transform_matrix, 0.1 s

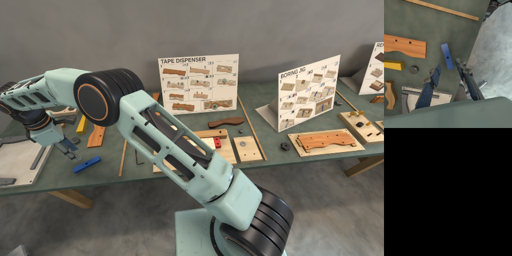R 373 560 117, 0 0 -100, -88 -47 0, 46. Base. Camera -5 127 680, 62 -7 -78, -11 -99 0
matrix: 0.473 -0.881 0.004 0.373 -0.881 -0.473 -0.004 0.560 0.005 -0.002 -1.000 0.117; gripper: 0.046
base: 0.000 0.000 0.000

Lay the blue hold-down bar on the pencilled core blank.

matrix: 0.473 -0.881 0.004 0.373 -0.881 -0.473 -0.003 0.560 0.004 -0.002 -1.000 0.115
